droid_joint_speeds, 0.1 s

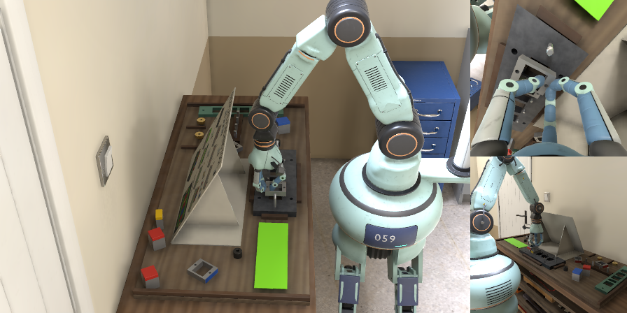R joints 89 20 131 12 31 -10, -14 -360 66, -2 2 -100, 1 -100 -2, 5, tips 0 -15 145, 5 7 142, -5 7 142. Torso joints 287. Base. Camera 1439 -302 1165, -82 -8 -56, -8 100 -3

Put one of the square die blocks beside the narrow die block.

[-0.02, 0.11, 0.01, 0.04, -0.11, -0.03, 0.85, 0.000, 0.000, 0.000, 0.000, 0.000, 0.000, 0.000, 0.000, 0.000, 0.000, 0.000, 0.000, 0.00]
